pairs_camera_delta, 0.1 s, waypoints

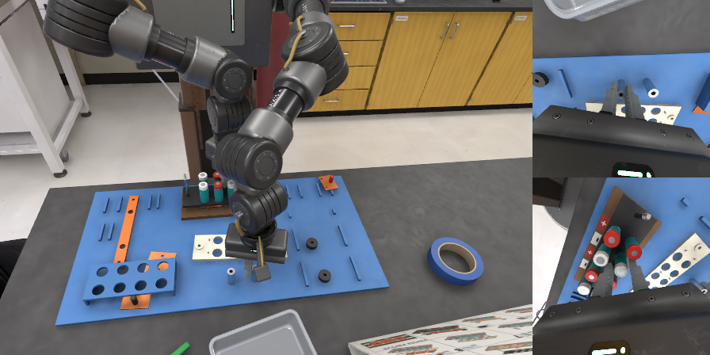R -84 20 814, -5 73 69, 80 44 -41, 28. L -22 192 694, -5 73 69, -99 -11 5, 14. Base. Camera 662, 5 -72 -69

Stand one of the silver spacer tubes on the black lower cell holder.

R: position x=+0 y=-11 z=-10 rotation rx=+0.0 ry=+0.1 rz=+0.0 grip=+1 | L: position x=+0 y=-2 z=-1 rotation rx=+0.0 ry=-0.4 rz=+0.5 grip=-14 | base forward=+0 left=+0 turn_left=+0.0
